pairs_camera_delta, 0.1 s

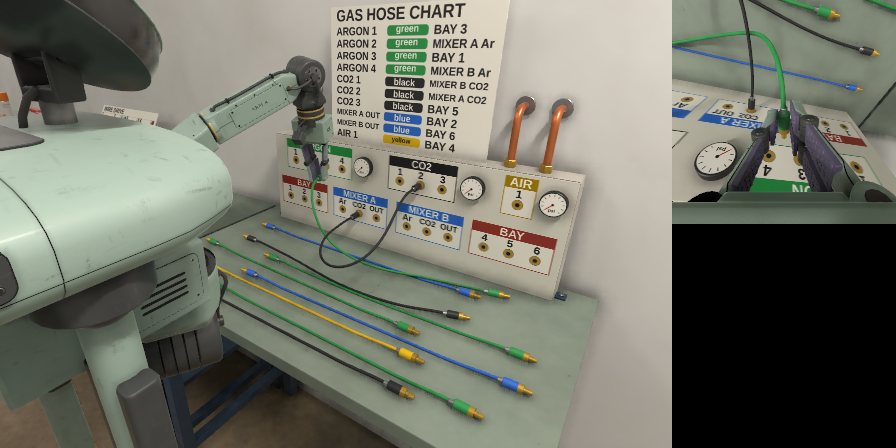R -42 -130 1043, 10 81 58, -91 -16 38, 15. Base. Camera 519, -1 -91 -41

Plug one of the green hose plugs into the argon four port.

position x=+18 y=-11 z=+12 rotation rx=-0.2 ry=+8.6 rz=+3.9 grip=-15 | base forward=+0 left=+0 turn_left=+0.0
